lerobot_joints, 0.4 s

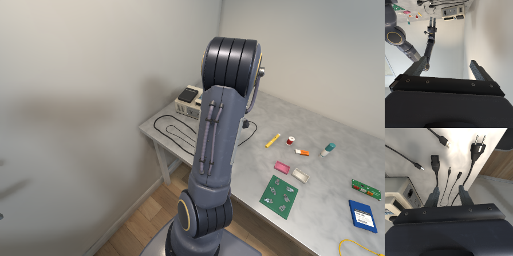R joints 35 10 -45 110 28 48 71, 204 -542 122, 29 7 -96, -19 98 2, 48. L joints 5 31 2 90 60 88 51, 464 55 347, -18 -98 -11, 97 -19 16, 110. Torso joints 510. Camera 14 -67 722, 35 -56 -75, -85 -53 0
{"right_j1.pos": 35.4, "right_j2.pos": 9.6, "right_j3.pos": -44.9, "right_j4.pos": 110.2, "right_j5.pos": 27.9, "right_j6.pos": 47.6, "right_j7.pos": 71.0, "right_grip.pos": 44, "left_j1.pos": 5.1, "left_j2.pos": 31.2, "left_j3.pos": 1.9, "left_j4.pos": 89.6, "left_j5.pos": 59.5, "left_j6.pos": 88.1, "left_j7.pos": 51.1, "left_grip.pos": 100, "t1.pos": 509.7}

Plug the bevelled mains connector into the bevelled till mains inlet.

{"right_j1.pos": 31.2, "right_j2.pos": 24.3, "right_j3.pos": -48.9, "right_j4.pos": 103.3, "right_j5.pos": 21.1, "right_j6.pos": 41.8, "right_j7.pos": 87.8, "right_grip.pos": 44, "left_j1.pos": 5.1, "left_j2.pos": 31.2, "left_j3.pos": 1.9, "left_j4.pos": 89.7, "left_j5.pos": 59.5, "left_j6.pos": 88.2, "left_j7.pos": 51.1, "left_grip.pos": 100, "t1.pos": 509.7}
